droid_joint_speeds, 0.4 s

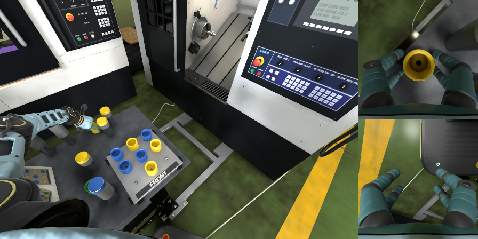R joints 9 16 -114 34 6 -16 17, 87 -234 509, 0 0 -100, 0 100 0, 63, tips 19 -40 131, 19 40 131, -19 40 131, -19 -40 131. L joints 59 66 -104 42 -48 29 -119, 481 649 849, 43 10 -90, 24 -97 0, 49, tips 19 32 131, 19 -33 131, -19 -34 131, -19 34 131. Torso joints 809. Base. Head 17 49. Camera 127 25 1507, 63 19 -75, 30 -96 0

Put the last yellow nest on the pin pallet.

[0.00, 0.00, 0.00, 0.00, 0.00, 0.00, 0.00, 0.43, 0.000, 0.000, 0.000, 0.000, 0.000, 0.000, 0.000, 0.000, 0.000, 0.000, 0.000, 0.000, 0.00, 0.00, 0.00, 0.00, 0.00, 0.00, 0.00, 0.82, 0.000, -0.016, -0.004, 0.000, 0.026, -0.006, 0.000, 0.027, -0.006, 0.000, -0.026, -0.006, 0.000, 0.000, 0.000, 0.000, 0.00, 0.00]
